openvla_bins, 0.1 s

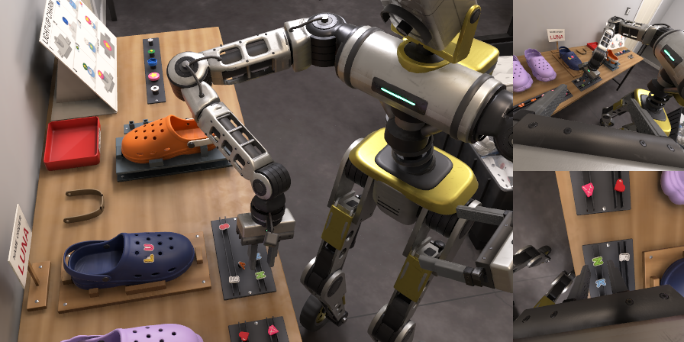R 11 194 1176, -8 83 54, -95 10 -29, 31. L 291 101 837, -67 -12 73, 64 -58 50, 110. Base. Camera 1830, -1 -71 -71

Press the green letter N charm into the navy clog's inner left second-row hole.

128 131 129 139 131 125 72 128 128 128 128 128 128 255 128 128 128
